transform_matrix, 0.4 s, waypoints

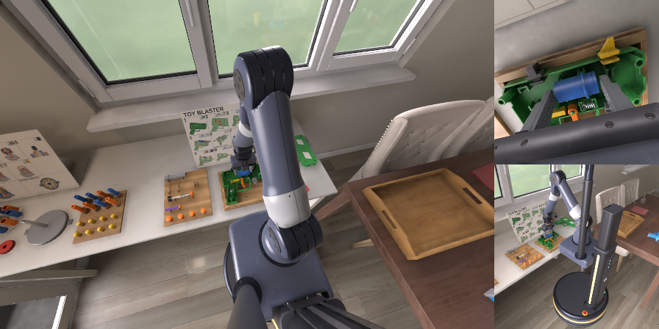R 412 62 798, 0 0 -100, 2 -100 0, 67. Base. Head -13 58. Camera 9 138 1518, 52 -12 -85, -23 -97 0
matrix: 1.000 0.017 0.000 0.412 0.017 -1.000 0.004 0.062 0.000 -0.004 -1.000 0.798; gripper: 0.067
base: 0.000 0.000 0.000
head: -0.228 1.012

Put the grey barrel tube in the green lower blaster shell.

matrix: 0.960 -0.280 0.002 0.420 -0.280 -0.960 0.003 0.102 0.001 -0.003 -1.000 0.831; gripper: 0.036
